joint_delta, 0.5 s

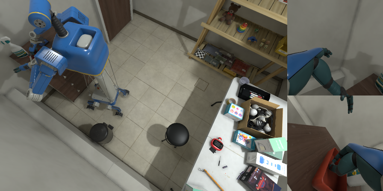R joints 64 35 -80 58 127 -35 -78, 669 -46 236, 20 13 -97, 15 98 16, 0, tips 17 37 123, 17 60 125, 6 45 63. L joints 28 54 -54 128 -15 -87 147, 566 189 380, 76 -32 -57, -47 -87 -14, 96, tips 16 31 112, 21 -124 112, 4 -124 114. Torso joints 796. Base. Camera -724 689 1531, 7 -38 -92, -97 -23 2

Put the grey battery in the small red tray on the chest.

R495494504490499499493499t501511496i501488495m500499501 L500500500500500500500499t500500500i500500500m500500500 B500500500
